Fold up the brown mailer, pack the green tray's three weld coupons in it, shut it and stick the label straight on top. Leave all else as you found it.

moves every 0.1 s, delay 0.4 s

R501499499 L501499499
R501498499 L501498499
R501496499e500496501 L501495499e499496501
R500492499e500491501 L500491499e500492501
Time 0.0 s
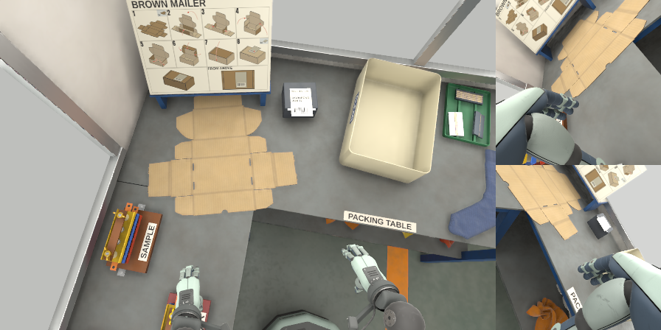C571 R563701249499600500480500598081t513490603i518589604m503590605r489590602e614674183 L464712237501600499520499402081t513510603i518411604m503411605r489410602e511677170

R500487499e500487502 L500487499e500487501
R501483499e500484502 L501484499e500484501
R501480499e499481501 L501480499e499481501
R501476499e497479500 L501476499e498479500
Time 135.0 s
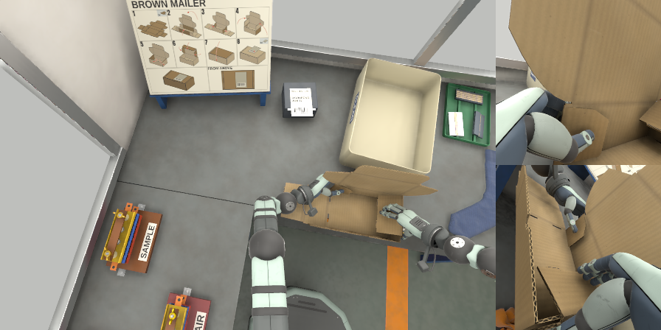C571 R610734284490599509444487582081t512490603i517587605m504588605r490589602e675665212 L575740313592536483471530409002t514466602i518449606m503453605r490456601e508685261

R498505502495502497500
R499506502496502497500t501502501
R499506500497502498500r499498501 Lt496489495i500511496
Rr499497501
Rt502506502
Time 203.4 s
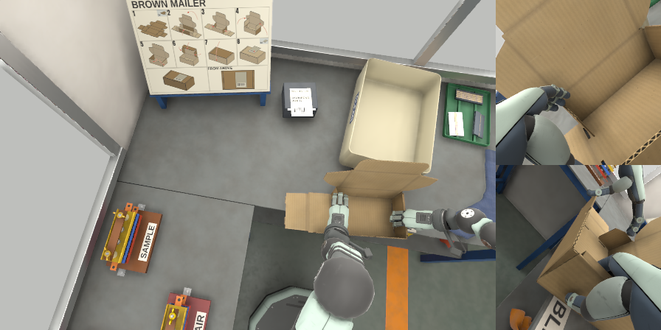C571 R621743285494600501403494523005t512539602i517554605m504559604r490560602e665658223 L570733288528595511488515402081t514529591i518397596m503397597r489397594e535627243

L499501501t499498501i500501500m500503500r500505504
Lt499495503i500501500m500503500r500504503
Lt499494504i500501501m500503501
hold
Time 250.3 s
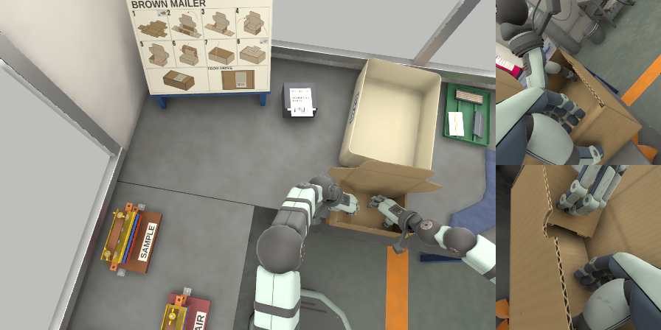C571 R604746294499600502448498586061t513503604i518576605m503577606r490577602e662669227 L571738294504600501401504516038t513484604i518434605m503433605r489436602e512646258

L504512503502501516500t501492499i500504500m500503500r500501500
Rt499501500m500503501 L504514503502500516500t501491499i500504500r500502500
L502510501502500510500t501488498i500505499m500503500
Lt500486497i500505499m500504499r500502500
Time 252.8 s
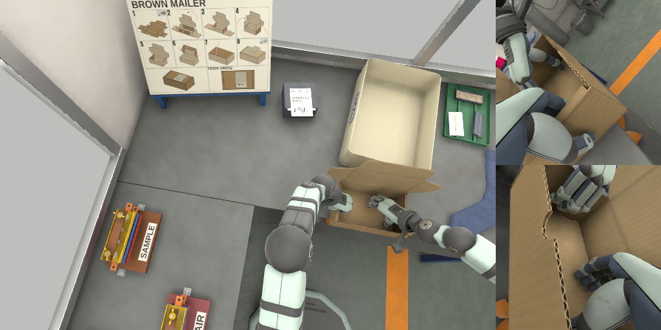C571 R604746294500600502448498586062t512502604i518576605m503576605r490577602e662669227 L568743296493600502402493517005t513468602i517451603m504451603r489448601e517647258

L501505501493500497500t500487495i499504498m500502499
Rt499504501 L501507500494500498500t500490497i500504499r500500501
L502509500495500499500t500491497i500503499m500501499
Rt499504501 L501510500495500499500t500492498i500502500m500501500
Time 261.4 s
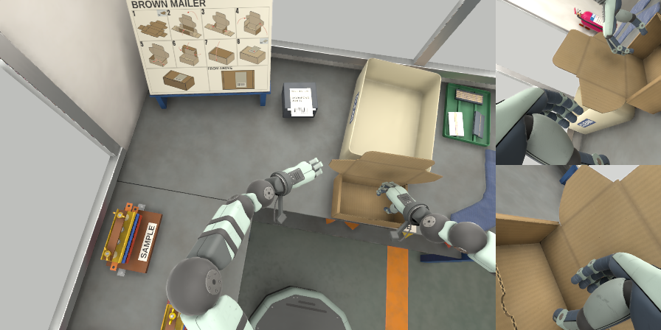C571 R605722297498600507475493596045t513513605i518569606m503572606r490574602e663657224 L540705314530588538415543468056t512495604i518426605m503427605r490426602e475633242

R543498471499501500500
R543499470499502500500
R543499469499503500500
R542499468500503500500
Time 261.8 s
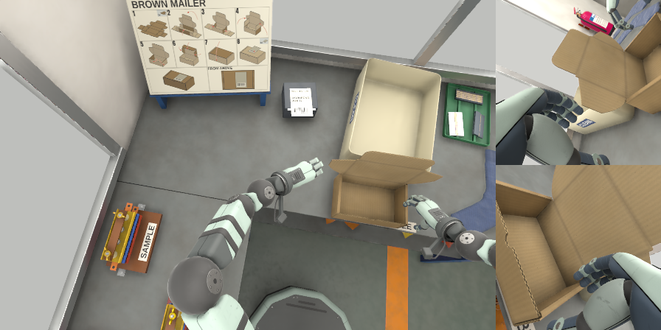C571 R626720284499600505476495597057t512504605i517574605m503574605r490574602e677658207 L540705314530588538415542468056t512495604i518426605m503427605r490426602e475633242

R541499468500503499500
R541499467500504499500
R541499467500504500500
R541499467500504500500
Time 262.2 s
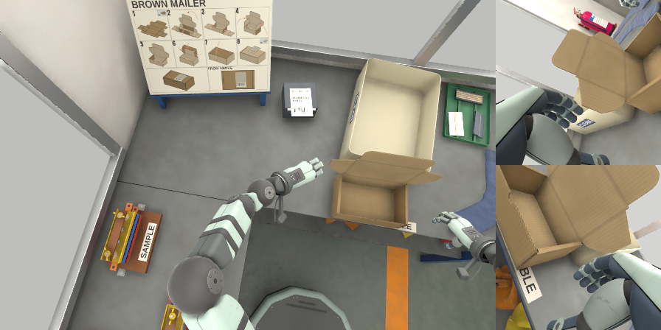C571 R643719273499600504479495598057t512504605i517574605m503574605r490574602e686661187 L540705314530588538415542468056t512495604i518426605m503427605r490426602e475633242

R542498468501504500500
R542498469501504500500
R542499468500504500500
R541499467500504500500e492511469
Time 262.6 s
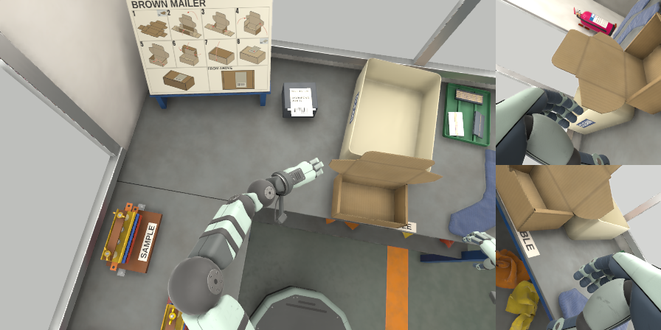C571 R663719257499600505485495599057t512504605i517574605m503574605r490574602e688669166 L540705314530588538415542468056t512495604i518426605m503427605r490426602e475633242

R540498468500504500500
R540499467500504500500
R541499468501504500500
R538499470500504499500
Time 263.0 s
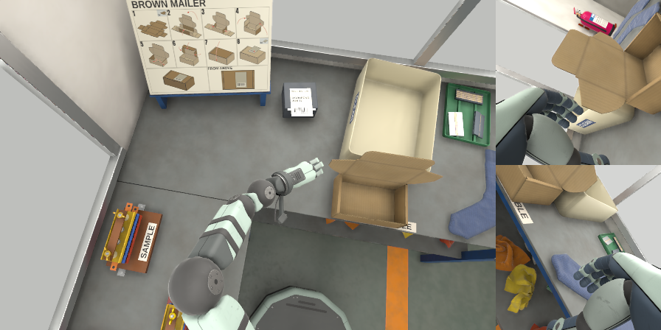C571 R680719245499600506491494599057t512504605i517574605m503574605r490574602e685676150 L540705314530588538415542468056t512495604i518426605m503427605r490426602e475633242

R522499481
R507499493500501500500
hold
hold
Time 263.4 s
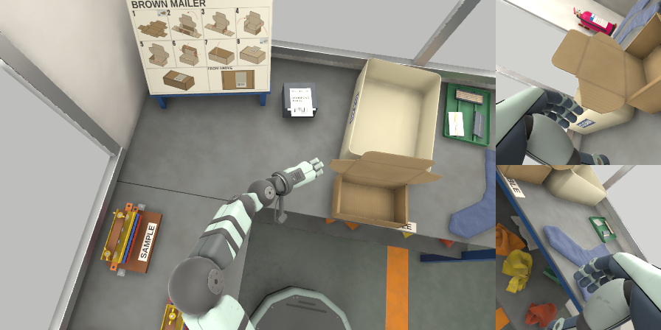C571 R698719231499600507497493600057t512504605i517574605m503574605r490574602e682679141 L540705314530588538415542468056t512495604i518426605m503427605r490426602e475633242

hold
hold
R499498500 L499499498
L498499498
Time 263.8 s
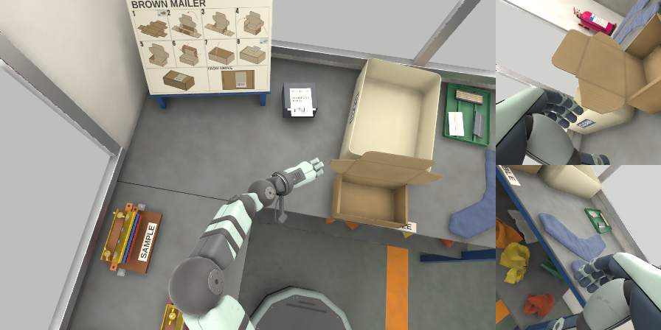C571 R702719228499600507498493600057t512504605i517574605m503574605r490574602e681679140 L540705314530588538415542468056t512495604i518426605m503427605r490426602e475633242

hold
hold
hold
B500499501
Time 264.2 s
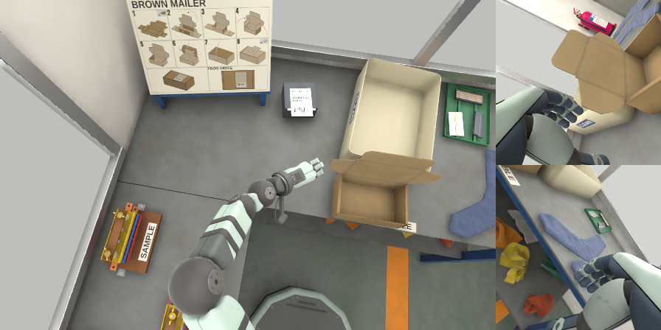C571 R702719228500600507498493600057t512504605i517574605m503574605r490574602e682679140 L540705314530588538415542468056t512495604i518426605m503427605r490426602e475633242

B499494506
B499487513
B498481519
B497475525
B497468531
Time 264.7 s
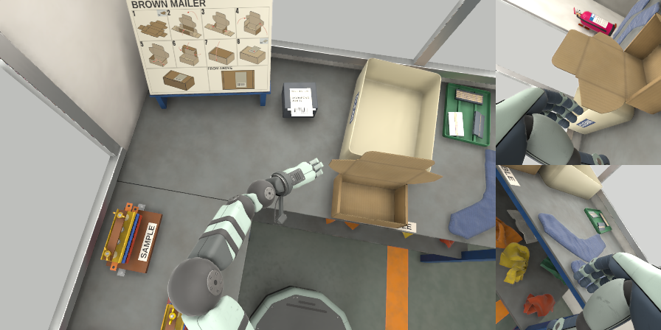C571 R702718229500600507497493600057t512504605i517574605m503574605r490574602e683679141 L539705314530588538415542468056t512495604i518426605m503427605r490426602e475633241

B497462537
B497457542
B496453547
B496448552
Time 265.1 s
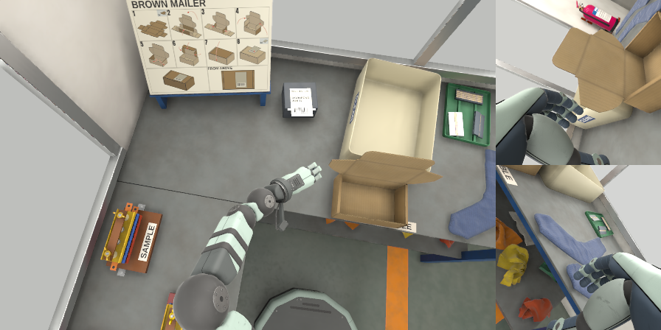C571 R707718237499600507490493599057t512504605i517574605m503574605r490574602e694679147 L539705309527588540418543461056t512495604i518426605m503427605r490426602e480633232

B496444556
B496440560
B496437563
B496437563
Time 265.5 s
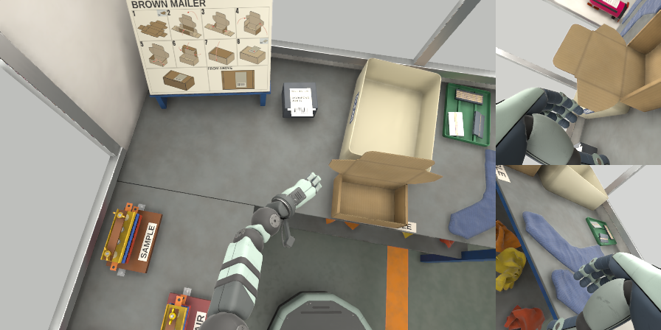C571 R716718254498600507474493596057t512504605i517574605m503574605r490574602e715679162 L538705299520588544425542449056t512495604i518426605m503427605r490426602e491633216

B496435565
B496434566
B496433567
B496434565
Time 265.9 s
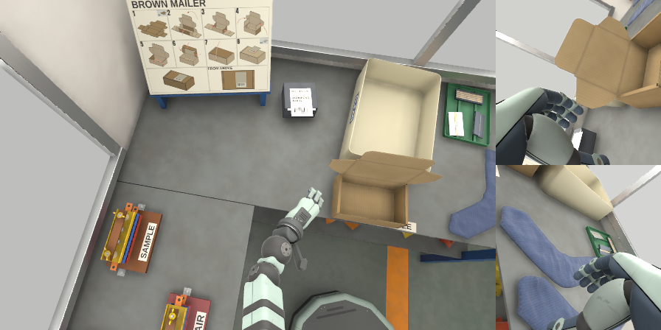C571 R722718274497600506459493591057t512504605i517574605m503574605r490574602e739679186 L539705289512588546435542437056t512495604i518426605m503427605r490426602e508633197

B496435564
B496437563
B496440560
B496442558
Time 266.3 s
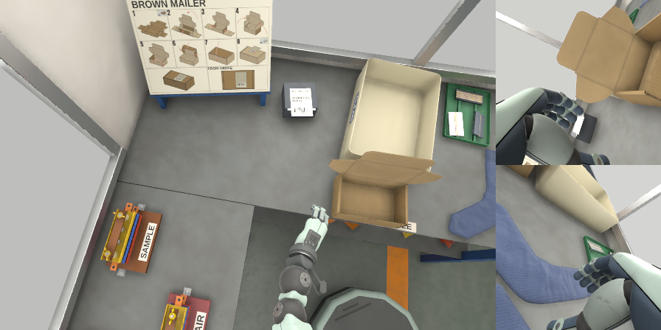C571 R725718299496600506441493581057t512504605i517574605m503574605r490574602e759679216 L543705277503588548449542425056t512495604i518426605m503427605r490426602e531633181

B496446554
B496449551
R500499498 B497455545
B497460540
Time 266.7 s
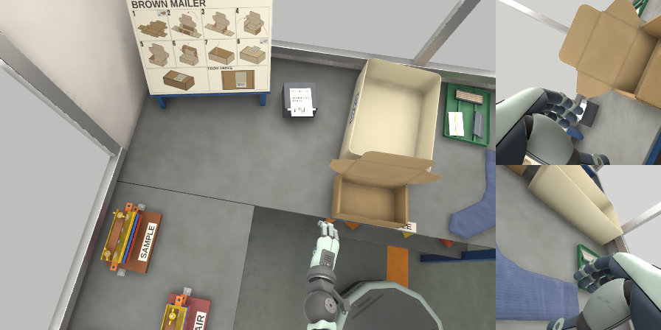C571 R723719322495600505427493568057t512504605i517574605m503574605r490574602e772679246 L548705267494588548463542417056t512495604i518426605m503427605r490426602e554633170

B497466534
B497471529
B498477523
B498483517
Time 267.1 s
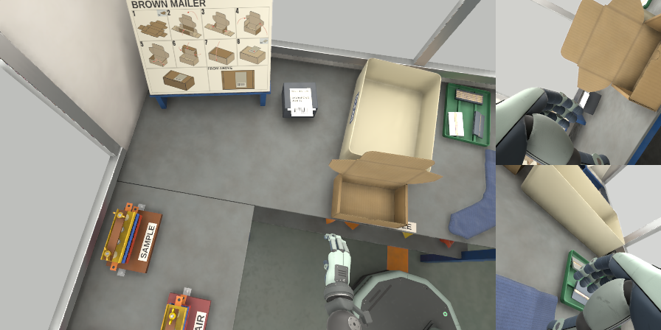C571 R718719341494600504418493556057t512504605i517574605m503574605r490574602e777679271 L554705259487588546477542412056t512495604i518426605m503427605r490426602e573633165

B499490510
hold
hold
R499500501t501498500
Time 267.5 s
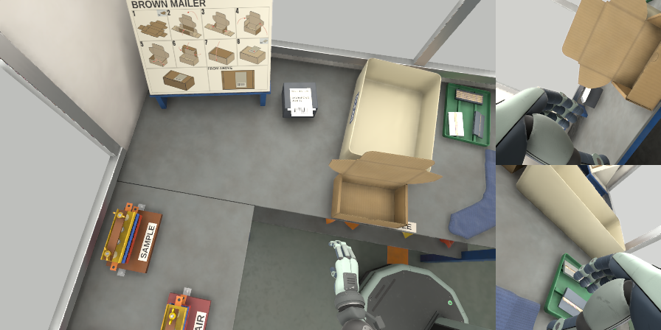C571 R715719348494600503414493551057t512504605i517574605m503574605r490574602e779679284 L557705256484588545482542411056t512495604i518426605m503427605r490426602e583633163

R496507515500496497500t501499500r500499500
R493514531500492494500t501505500i500497500m500498500
R490519538500491493500t500500499i500499500m500499500
R489520537500491493500t500501500i500499500
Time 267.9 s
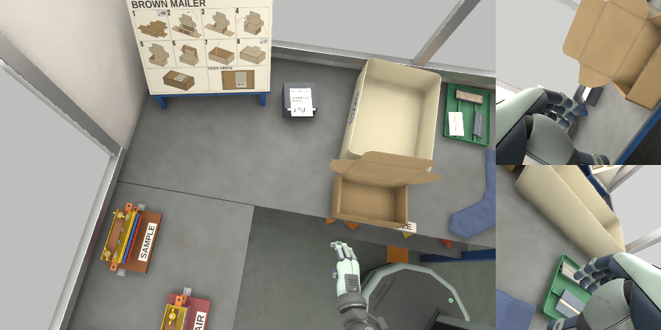C571 R714719350494600503414493550058t513504605i517574605m503574605r490574602e779679285 L556705256484588545483542411056t512495604i518426605m503427605r490426602e584633163

R488520535501491492500
R489520533501492493500
R494526527501495495500
R499530519501497497500
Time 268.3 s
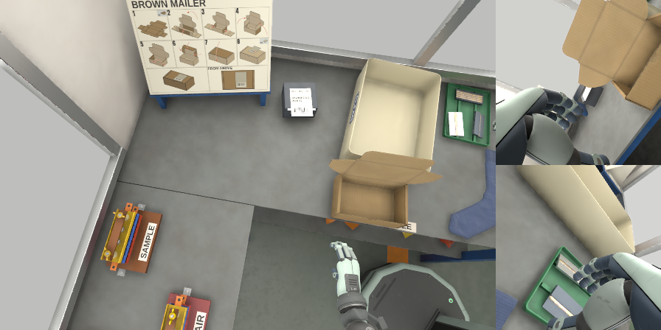C571 R711726364503600503408502539055t513505604i517573605m503573605r490574602e767672299 L557705256484588545483542411056t512495604i518426605m503427605r490426602e584633163

R501520509
R501506502
hold
hold
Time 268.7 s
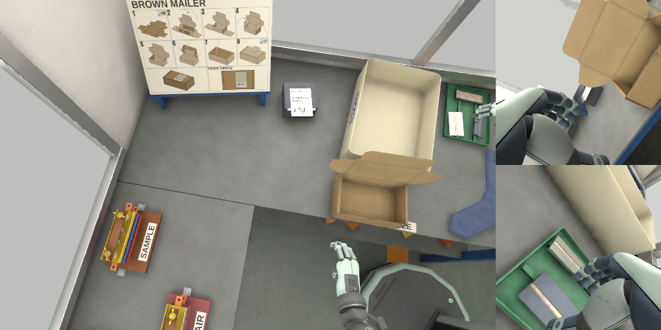C571 R708739377511599504405510530055t513505605i517573605m503573605r490574602e752669310 L557705256484588545483542411056t512495604i518426605m503427605r490426602e584633163

hold
hold
R500499499
R500499499
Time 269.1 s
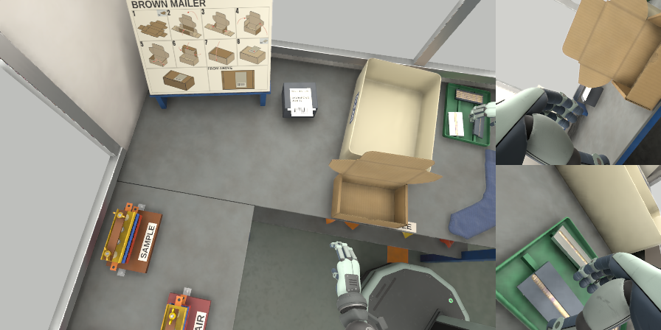C571 R708740377511599505405509531055t513505605i517573605m503573605r490574602e751669310 L557705256484588545483542411056t512495604i518426605m503427605r490426602e584633163

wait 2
R500504498501500507500
R500509497502500513500
R502510497502500511500
R501508497502500506500
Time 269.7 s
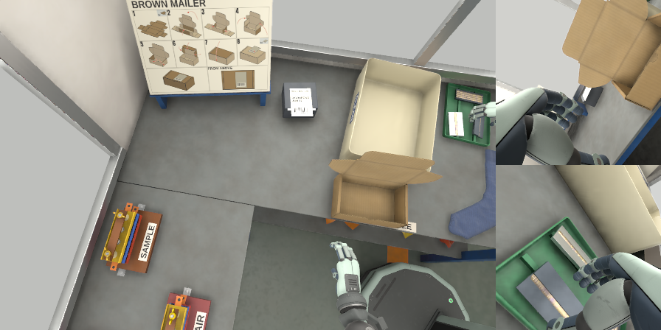C571 R708740377511599504405509531055t513505605i517573605m503573605r490574602e751669310 L557705256484588545483542411056t512495604i518426605m503427605r490426602e584633163

R500507498
R499506498500500501500
hold
hold
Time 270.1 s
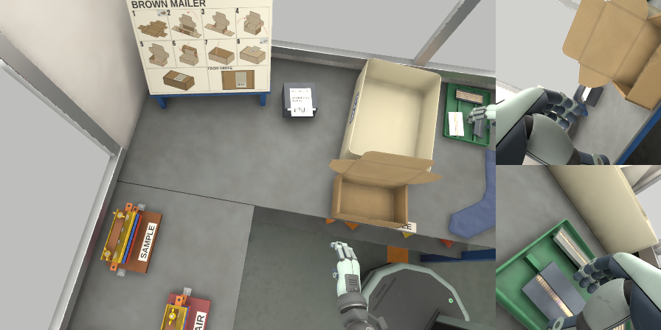C571 R708745377496600507405494531054t513506605i517573605m503573605r490574602e756672308 L557705256484588545483542411056t512495604i518426605m503427605r490426602e584633163

Rt501501500
hold
hold
R501500500
